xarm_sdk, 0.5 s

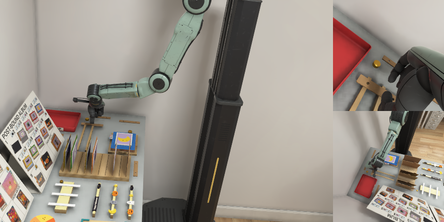R 512 -214 37, 0 0 -100, -4 -100 0, 11, tips 22 35 129, 24 78 131, 8 52 90, -14 48 79. Base. Camera 326 1595 1071, -10 -88 -46, -99 5 12
arm.set_servo_cartesian([511.6, -214.3, 36.7, -179.7, 0.2, -2.6])
arm.set_gripper_position(82)
arm.move_thumb(22.4, 35.0, 129.1)
arm.move_index(23.8, 78.0, 130.6)
arm.move_middle(8.3, 52.5, 89.9)
arm.move_ring(-13.6, 48.4, 79.4)
base.move(0.0, 0.0, 0.0)

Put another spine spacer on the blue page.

arm.set_servo_cartesian([514.2, -215.5, 10.7, -179.7, 0.1, -1.5])
arm.set_gripper_position(83)
arm.move_thumb(22.4, 34.9, 129.2)
arm.move_index(23.8, 78.5, 130.7)
arm.move_middle(7.8, 52.5, 89.4)
arm.move_ring(-13.8, 48.5, 79.0)
base.move(0.2, 0.0, 0.0)
